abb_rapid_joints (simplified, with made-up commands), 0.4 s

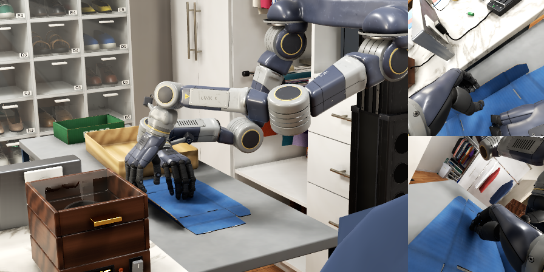R joints 14 29 -11 67 71 -96 -88, 487 -67 872, 2 49 -87, -1 87 49, 0, tips 15 57 119, 24 50 123, 3 53 125, -12 51 122, -28 53 110. L joints -1 74 -76 53 55 -72 54, 599 -59 923, -26 -11 -96, -97 3 26, 30, tips 15 -24 124, 21 -70 125, 3 -68 124, -12 -71 121, -28 -72 109. Torso joints 606. Base. Camera 1220 1448 1466, -45 -86 -25, -88 47 -2
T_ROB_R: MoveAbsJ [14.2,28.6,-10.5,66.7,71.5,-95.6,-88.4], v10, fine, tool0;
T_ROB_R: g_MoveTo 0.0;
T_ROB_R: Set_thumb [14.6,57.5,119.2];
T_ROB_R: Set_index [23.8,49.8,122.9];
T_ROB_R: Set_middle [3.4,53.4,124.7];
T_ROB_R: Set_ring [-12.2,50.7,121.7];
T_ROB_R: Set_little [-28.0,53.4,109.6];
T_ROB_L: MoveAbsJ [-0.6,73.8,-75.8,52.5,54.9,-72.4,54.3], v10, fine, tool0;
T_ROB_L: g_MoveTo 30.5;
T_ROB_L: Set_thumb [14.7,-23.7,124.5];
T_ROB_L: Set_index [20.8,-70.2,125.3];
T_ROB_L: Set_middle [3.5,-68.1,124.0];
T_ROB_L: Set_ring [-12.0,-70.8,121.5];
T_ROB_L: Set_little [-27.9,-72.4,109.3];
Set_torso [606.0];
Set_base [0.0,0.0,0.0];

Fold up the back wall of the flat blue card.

T_ROB_R: MoveAbsJ [13.8,28.2,-11.0,65.1,70.4,-94.9,-89.2], v30, fine, tool0;
T_ROB_R: Set_thumb [11.5,42.5,124.2];
T_ROB_R: Set_index [24.3,50.8,123.4];
T_ROB_R: Set_middle [4.2,50.3,124.6];
T_ROB_R: Set_ring [-12.2,51.2,121.8];
T_ROB_R: Set_little [-28.0,53.3,109.6];
T_ROB_L: MoveAbsJ [-3.6,74.4,-78.3,43.4,52.4,-70.0,50.2], v150, fine, tool0;
T_ROB_L: Set_thumb [14.8,-23.6,124.5];
T_ROB_L: Set_index [20.8,-70.5,125.5];
T_ROB_L: Set_middle [4.3,-68.8,125.1];
T_ROB_L: Set_little [-27.8,-72.2,109.3];
Set_base [-0.3,-0.1,0.0];
